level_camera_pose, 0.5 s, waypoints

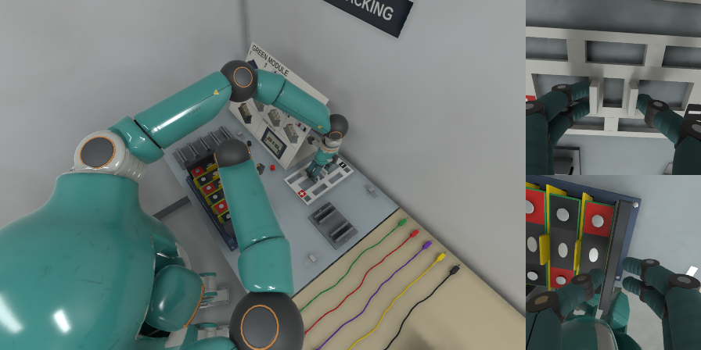R -66 619 284, 1 100 -2, 76 -2 -65, 17, tips 0 -18 145, 12 17 147, -12 17 147. L 195 739 480, 0 100 0, 80 0 60, 45, tips 0 31 146, 12 -31 147, -12 -31 147. Base. Camera 770, -2 84 54, 100 2 0
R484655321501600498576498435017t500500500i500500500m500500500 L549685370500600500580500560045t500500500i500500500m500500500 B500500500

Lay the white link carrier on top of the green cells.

R483648321500600500597499476024t500497500i500503500m500503500 L547673368500600500586500551029t500491499i500509498m500508499
